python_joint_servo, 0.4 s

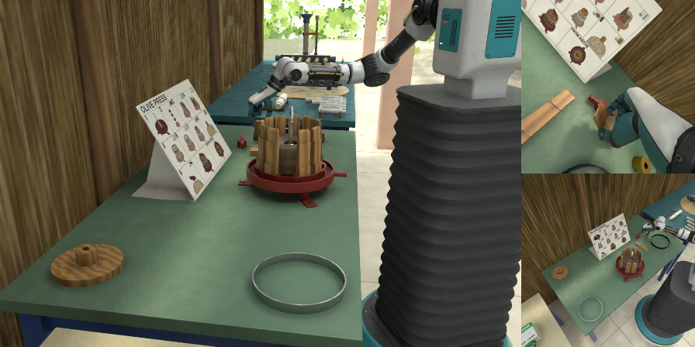R joints 5 48 90 43 -57 9, 469 -512 90, 0 1 -100, 99 -13 0, 17, tips 15 25 124, 15 70 125, 6 43 67, -9 41 61, -21 40 55. Torso joints 368. Base. Camera 909 1167 560, -24 -90 -36, -97 26 0
arm.servo_j([0.088, 0.843, 1.577, 0.755, -1.002, 0.155])
arm.gripper.move(0.017)
arm.move_thumb(0.015, 0.025, 0.124)
arm.move_index(0.015, 0.070, 0.125)
arm.move_middle(0.006, 0.043, 0.067)
arm.move_ring(-0.009, 0.041, 0.061)
arm.move_little(-0.021, 0.040, 0.055)
torso.move(0.368)
base.move(0.000, 0.000, 0.000)

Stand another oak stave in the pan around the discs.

arm.servo_j([0.161, 0.740, 1.619, 0.401, -1.195, 0.600])
arm.gripper.move(0.002)
arm.move_thumb(0.016, 0.030, 0.123)
arm.move_index(0.016, 0.065, 0.124)
arm.move_ring(-0.010, 0.041, 0.060)
arm.move_little(-0.020, 0.040, 0.055)
